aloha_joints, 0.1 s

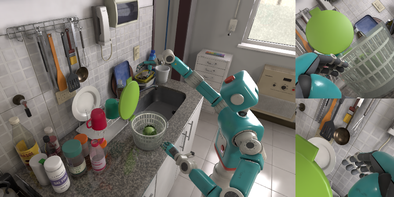R joints 127 39 -79 44 -99 68 -145, 485 -257 387, 46 32 -83, 86 -39 33, 52, tips 10 0 82, 14 62 83, 3 62 83, -8 63 80, -18 62 71. L joints 62 53 -78 116 -145 5 -133, 354 2 98, 23 -69 -69, -54 50 -68, 48, tips 10 -3 83, 14 -60 83, 3 -61 83, -8 -62 80, -18 -62 71. Torso joints 384. Camera 502 626 818, -5 -83 -56, -100 4 3
[1.086, 0.926, -1.355, 2.025, -2.524, 0.084, -2.322, 0.76, 0.010, -0.003, 0.083, 0.014, -0.060, 0.083, 0.003, -0.061, 0.083, -0.008, -0.062, 0.080, -0.018, -0.062, 0.071, 2.222, 0.688, -1.374, 0.775, -1.731, 1.194, -2.539, 0.82, 0.010, 0.000, 0.082, 0.014, 0.062, 0.083, 0.003, 0.062, 0.083, -0.008, 0.063, 0.080, -0.018, 0.062, 0.071, 0.384]

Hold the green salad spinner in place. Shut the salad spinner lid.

[1.046, 0.833, -1.355, 1.941, -2.561, 0.026, -2.358, 0.82, 0.009, 0.000, 0.083, 0.014, -0.062, 0.083, 0.003, -0.062, 0.083, -0.008, -0.063, 0.080, -0.018, -0.064, 0.070, 2.155, 0.684, -1.362, 0.748, -1.718, 1.112, -2.563, 0.82, 0.010, 0.000, 0.082, 0.014, 0.062, 0.083, 0.003, 0.062, 0.083, -0.008, 0.062, 0.080, -0.019, 0.063, 0.071, 0.384]
